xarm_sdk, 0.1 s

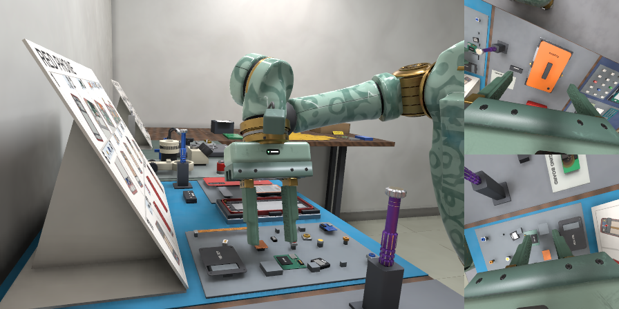R 587 -80 43, 4 33 -94, 99 -16 -1, 42. L 535 224 234, 0 0 -100, 0 100 0, 110. Base. Camera 807 268 221, -40 -90 -18, -91 40 5
right.set_servo_cartesian([586.9, -80.1, 43.4, -179.3, -19.5, 80.6])
right.set_gripper_position(324)
left.set_servo_cartesian([535.2, 224.4, 234.0, 180.0, -0.1, -179.9])
left.set_gripper_position(850)
base.move(0.0, 0.0, 0.0)

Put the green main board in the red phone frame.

right.set_servo_cartesian([583.5, -80.0, 43.0, -179.4, -17.1, 80.3])
left.set_servo_cartesian([535.2, 224.3, 234.0, 180.0, -0.1, -179.9])
